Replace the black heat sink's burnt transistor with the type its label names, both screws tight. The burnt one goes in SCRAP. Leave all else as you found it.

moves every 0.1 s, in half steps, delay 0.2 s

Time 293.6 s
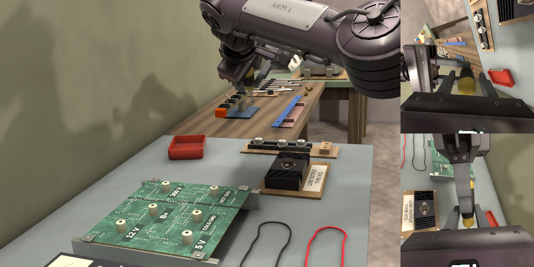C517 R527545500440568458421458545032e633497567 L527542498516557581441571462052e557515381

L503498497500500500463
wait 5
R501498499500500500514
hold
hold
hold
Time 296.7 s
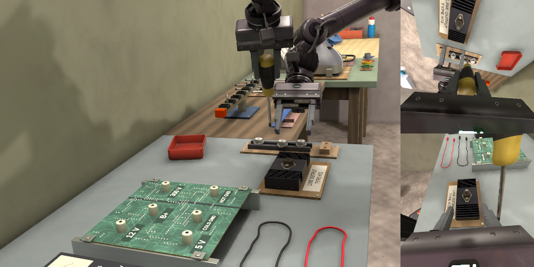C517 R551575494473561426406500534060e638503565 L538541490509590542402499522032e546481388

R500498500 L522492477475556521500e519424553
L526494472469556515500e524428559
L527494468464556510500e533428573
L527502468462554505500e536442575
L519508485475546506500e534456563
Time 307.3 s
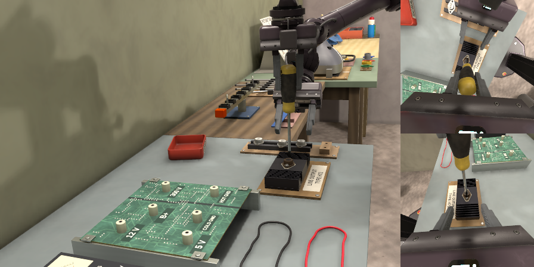C517 R551575494473561426406500534060e638503565 L547547481500600500597500474031e557447412

L501498499500616500500
L503498497500616500500
L501498499501616501500e509494508
L501498499501616501500e500504503
L500498497500616500500e499504504
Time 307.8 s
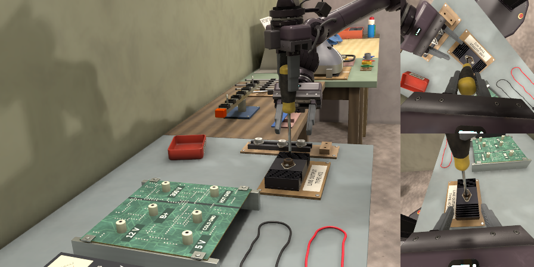C517 R551575494473561426406500534060e638503565 L547547481500600500507500400031e564438416

L500498497500616500500e500502506
L503498497500616500500e499504504
L504498498500618500500e500504503
L504498498500616500500e500504503
L503498497500616500500e500504503
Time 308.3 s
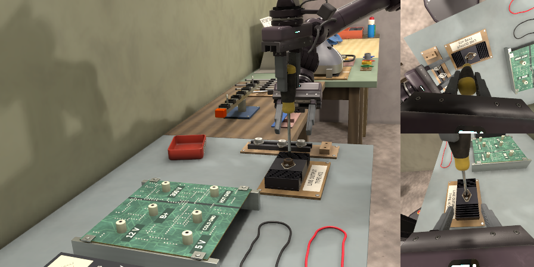C517 R551575494473561426406500534060e638503565 L547547481500600500413500450031e564438416

L501498499500616500500e499504501
L501498499500614500500e500502503
L503498497500604500500e494506500
L501500496500588500500e493510499
L501508496500552500500
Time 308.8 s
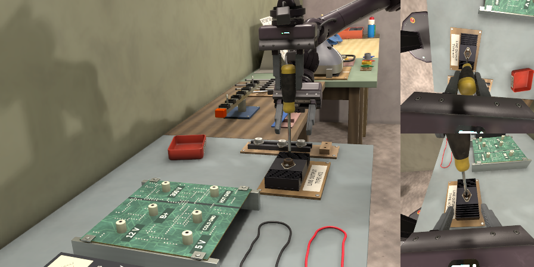C517 R551575494473562426406500534060e638503565 L547547481500600500411500545031e564438416

L503514497500512500500
L504510498500466500500
L501504499500426500500
L500504497500402500500
L500504497501388499500
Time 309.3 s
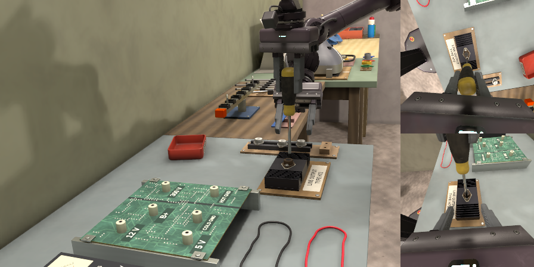C517 R551575494473561426406499534060e638503565 L547548481499600500413500548031e561441415

L501504496501382499500
L501504496500382500500
L501504496500380500500
L501504496500380500500e487528496
L501504496500382500500
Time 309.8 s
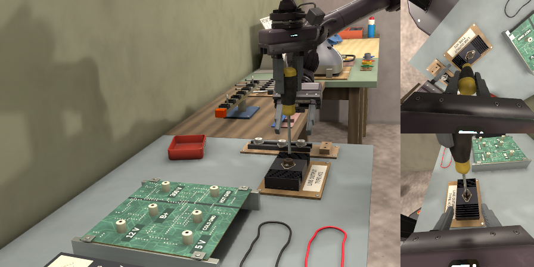C517 R551575494473562426406500534060e638503565 L547548481500600500417500445031e555451412

L501504496500382500500e490528496
L501504496500380500500e496516502
L501504496500380500500e500504503
L501504496500382500500e499506501
L501504496500382500500e500504503
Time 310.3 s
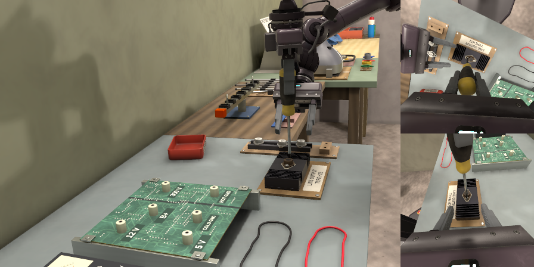C517 R551575494473562426406500534060e638503565 L547548481500600500503500400031e553455411

L503504497500380500500e502500504
L503504497500382500500e499508504
L503504497500382500500e500506506
L503504497500380500500e502502504
L503504497500380500500e500504503
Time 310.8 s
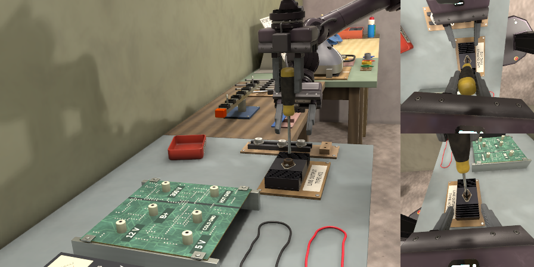C517 R551575494473562426406500534060e638503565 L547548481500600500591500459031e553455410

L503504497500384500500e500502503
L503504497500394500500
L503502497500410500500
L501496496500446500500
L501488496500488500500
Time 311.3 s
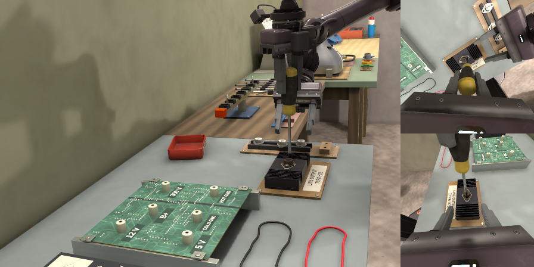C517 R551575494473561426406500534060e638503565 L547548481500600500581500559031e553456410

L501488496500534500500
L503492497500572500500
L503496497500596500500
L501498499500610500500
L500498497501616501500e516466509
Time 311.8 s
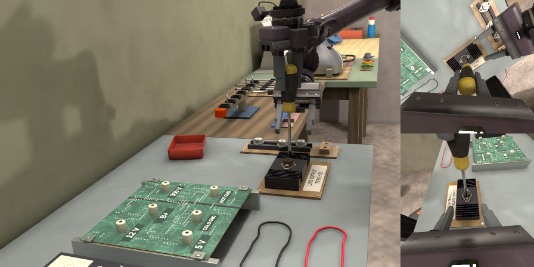C517 R551575494473561426406500534060e638503565 L547547481500600500596500529031e553454410

L501498499501616501500
L503498497500616500500
L501498499500616500500e520470516
L501498499500616500500
L503498497500616500500
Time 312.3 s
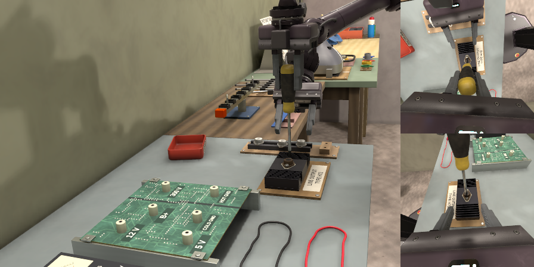C517 R551575494473561426406500534060e638503565 L547547481500600500568500427031e558445413

L501498499501616501500e526470516
L500498497501616501500
L503498497500616500500e513488512
L503498497500618500500e502500507
L501498499500618500500e499504504
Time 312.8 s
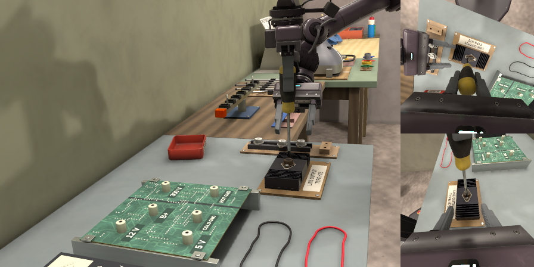C517 R551575494473561426406500534060e638503565 L547547481500600500464500407031e564438416

L501498499500616500500e500504503
L501498499500616500500e500504503
L503498497500616500500e499504501
L503498497500616500500e499504501
L503498497500614500500e500502503
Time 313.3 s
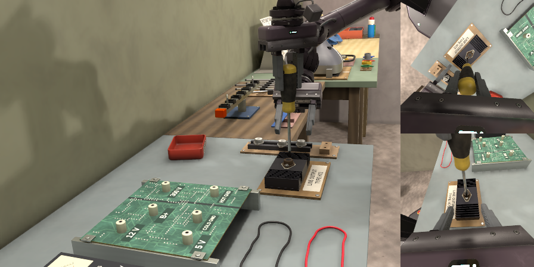C517 R551575494473561426406500534060e638503565 L547547481500600500402500482031e564438416

L503498497500604500500e496506502
L503500497500588500500e493510499
L501508499500552500500
L501514499
L503510497500502500500
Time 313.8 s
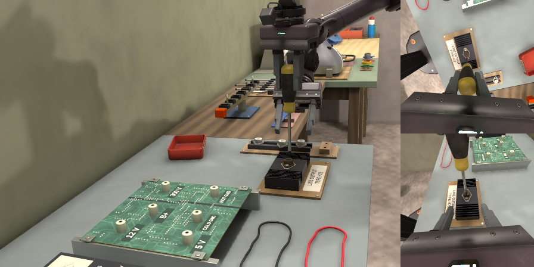C517 R551575494473562426406500534060e638503565 L547548481500600500429500570031e563439416

hold
hold
hold
L501504496501462499500
L501504496500422500500
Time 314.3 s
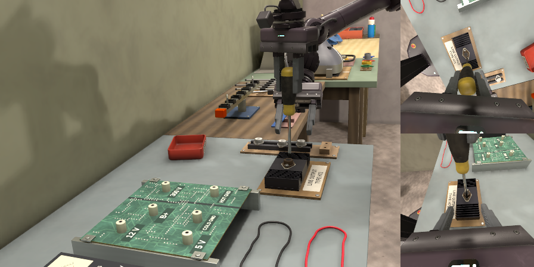C517 R551575494473562426406500534060e638503565 L547548481500600500430500571031e563439416

L503504497500400500500
L503504497500388500500
L500504497501382499500
L501504496501382499500
L501504496500382500500
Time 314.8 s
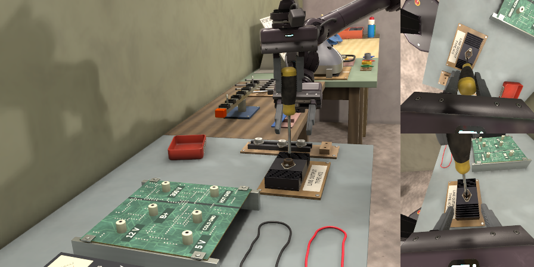C517 R551575494473561426406500534060e638503565 L547548481500600500400500498031e558445414

L501504496500380500500
L501504496500380500500
L501504496500382500500e494516497
L501504496500382500500e500502503
L501504496500380500500e500504503
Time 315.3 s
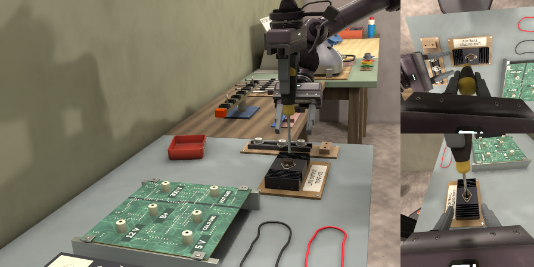C517 R551575494473561426406500534060e638503565 L547548481500600500459500409031e553455411

L501504496500380500500e502502504
L501504496500382500500e500504503
L503504497499382501500e500506506
L503504497500380500500e502500504
L501504496500380500500e499506501
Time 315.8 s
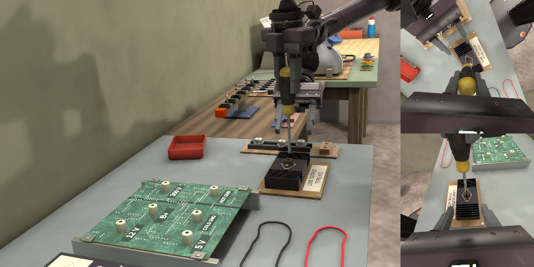C517 R551575494473562426406500534060e638503565 L547548481500600500572500431031e553455411

L503504494500382500500e499506501
L503504494500382500500e500502503
L503504497500384500500e500504506
L503504497500394500500e502502507
L503502497500410500500
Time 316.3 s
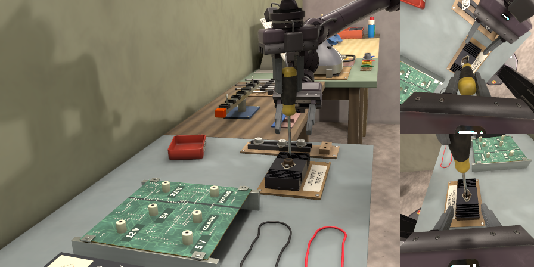C517 R551575494473561426406500534060e638503565 L547548481500600500597500524031e553455410

L503496497500446500500
L501488496500486500500
L501488496500532500500e507482504
L503492497500572500500e512474508
L503496497500598500500e514472511
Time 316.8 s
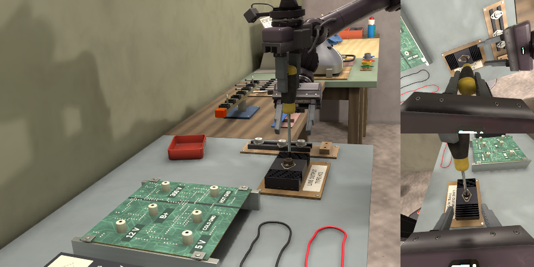C517 R551575494473561426406500534060e638503565 L547547481500600500575500566031e552456410

L501498499500610500500
L500498497500616500500
L500498497501616501500
L501498499501616501500
L501498499500616500500
